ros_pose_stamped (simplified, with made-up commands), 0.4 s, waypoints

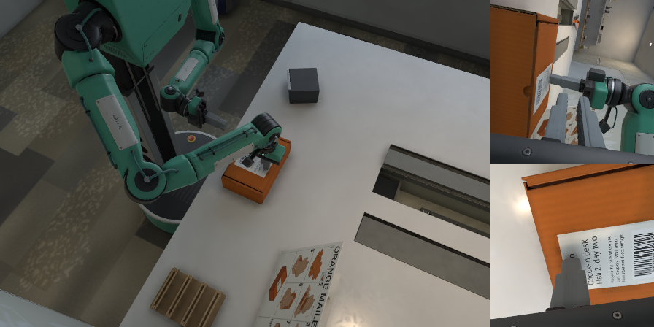R 557 -119 92, 3 0 -100, -100 -3 -3, 0. L 366 -77 147, 99 2 -11, 11 1 99, 12. Base. Camera 843 -704 1218, -27 43 -86, 87 49 -3
right_pose: {position: {x: 0.5566, y: -0.1190, z: 0.0917}, orientation: {x: -0.718, y: 0.695, z: -0.008, w: 0.011}}
right_gripper: {position: 0.0000}
left_pose: {position: {x: 0.3662, y: -0.0768, z: 0.1472}, orientation: {x: 0.520, y: 0.534, z: 0.476, w: 0.467}}
left_gripper: {position: 0.0120}
base: {forward: 0.0000, left: 0.0000, turn_left: 0.000}

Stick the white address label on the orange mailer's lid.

right_pose: {position: {x: 0.5162, y: -0.1187, z: 0.0917}, orientation: {x: -0.716, y: 0.697, z: -0.009, w: 0.016}}
left_pose: {position: {x: 0.3666, y: -0.0777, z: 0.1475}, orientation: {x: 0.518, y: 0.537, z: 0.480, w: 0.462}}
base: {forward: -0.0001, left: -0.0001, turn_left: 0.001}
